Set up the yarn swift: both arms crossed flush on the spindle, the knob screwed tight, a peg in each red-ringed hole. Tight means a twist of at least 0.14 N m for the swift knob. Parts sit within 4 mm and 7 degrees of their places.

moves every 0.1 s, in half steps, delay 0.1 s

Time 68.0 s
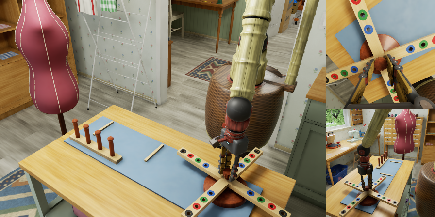C532 R560690446500600500466500594034e576536503

R496502500500618500500
R496502500500618500500
R496502500498618500500
R496502500498618500500
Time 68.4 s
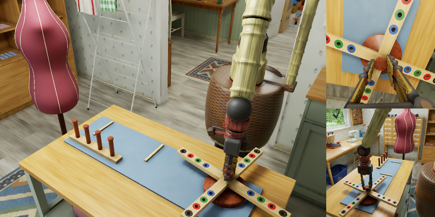C532 R560690446500600500546500589034e576536503

R496502500498600500500
R496502500500572500500
R496502500500550500500
R496502500500540500500
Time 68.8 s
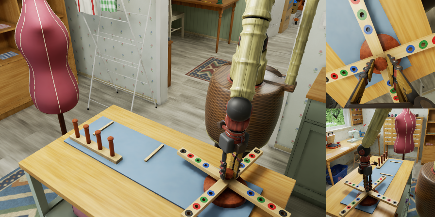C532 R560690446500600500592500540034e576536503

R496502500500538500500
R496502500500538500500
R496502500498554500500
R496502500498584500500
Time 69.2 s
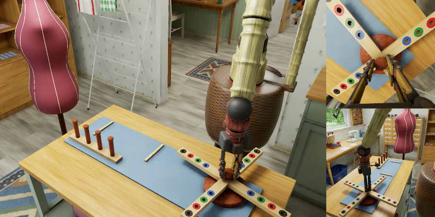C532 R560690446499600500599501513034e576536503

R496502500500592500500
R496502500500570498500
R496502500500548498500
R496502500500540500500
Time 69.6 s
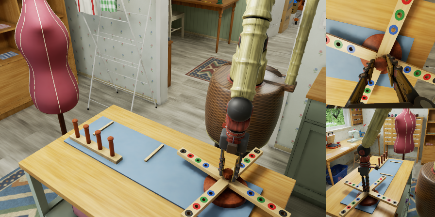C532 R560690446499600500592501460034e576536503

R496502500500540500500
R496502500500538500500
R496502500500554500500
R496502500500584500500
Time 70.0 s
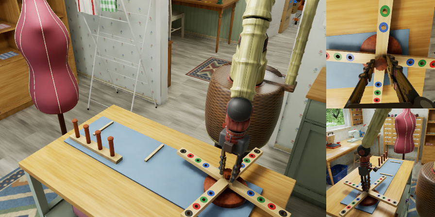C532 R560690446499600500577501436034e576536503

R496502500500608500500
R496502500498616500500
R496502500498618500500
R496502500498618500500
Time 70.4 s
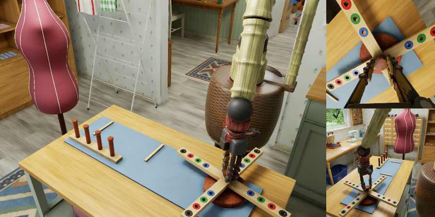C532 R560690446499600501520501402034e576536502

R496502500498618498500
R496502500498618498500
R494502499500618500500
R494502499500616500500
